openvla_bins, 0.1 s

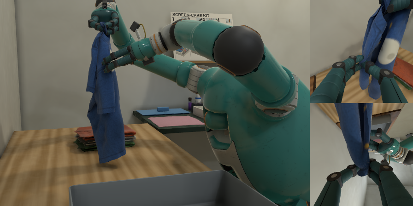R -152 -226 1034, 10 54 -84, 99 -1 11, 0, tips 0 -8 145, 12 6 147, -12 6 147. L -134 -108 993, -89 35 28, 29 -4 96, 0, tips 0 7 147, 12 -2 147, -12 -4 148. Base. Camera 357, 0 -99 -14

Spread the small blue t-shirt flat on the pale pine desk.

128 128 130 127 131 129 0 128 128 128 128 128 128 128 128 128 127 124 123 119 132 130 0 128 128 128 128 128 128 128 128 128 128 128 128
